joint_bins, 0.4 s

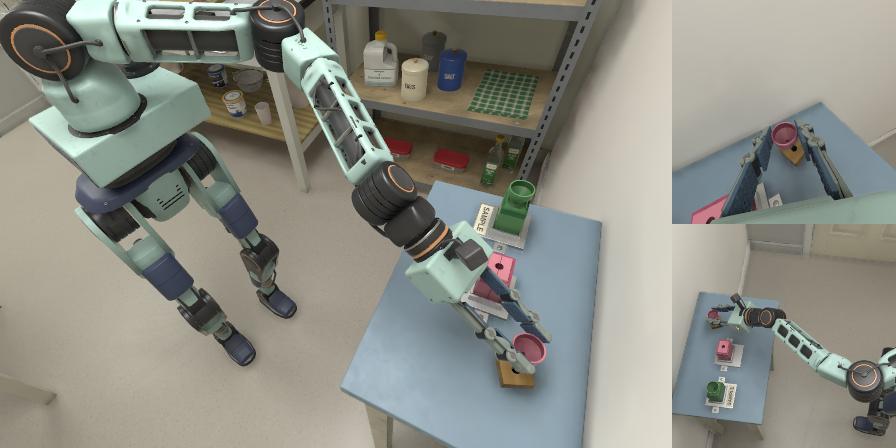R joints -51 98 -76 79 145 30 119, 825 107 96, 84 -4 -54, -4 -100 0, 40. Torso joints 444. Base. Camera 776 -150 594, -46 43 -78, 77 63 -12

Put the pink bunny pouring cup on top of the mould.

92 103 133 163 108 122 134 63 127 128 128 128
